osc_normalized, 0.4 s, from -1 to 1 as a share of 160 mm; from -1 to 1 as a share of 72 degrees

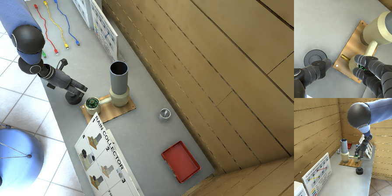R 498 -548 179, 34 -24 -91, -10 -97 22, 45, tips 0 -34 177, 15 33 178, -15 33 178. Base. Camera 178 -982 971, 49 12 -87, 43 -89 12

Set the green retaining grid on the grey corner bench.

[-0.038, -0.307, 0.111, -0.053, -0.137, -0.158, 0.41, 0.000, 0.000, 0.000, 0.000, 0.000, 0.000, 0.000, 0.000, 0.000, 0.000, 0.000, 0.000]
